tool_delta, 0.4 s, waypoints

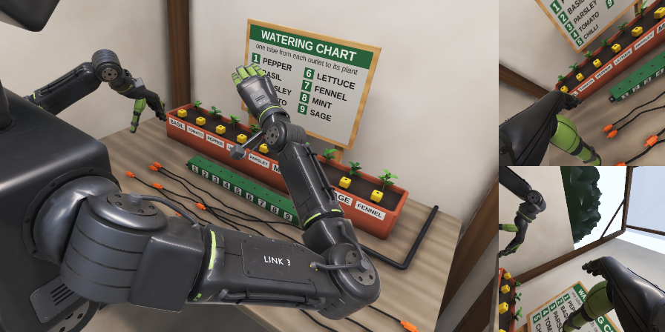R 22 324 801, -4 38 92, -54 -79 30, 96, tips 15 -12 123, 21 106 124, 4 106 125, -13 107 122, -28 104 102. L -273 493 939, -1 100 -1, -58 -1 -81, 96, tips 15 12 123, 21 -106 124, 4 -106 125, -13 -107 122, -28 -104 102. Base. Camera 664, 4 56 83, 100 -8 0

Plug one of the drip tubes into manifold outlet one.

R554459496515548529500t500500500i500500500r500500500l500500500 L500500500 B500500500
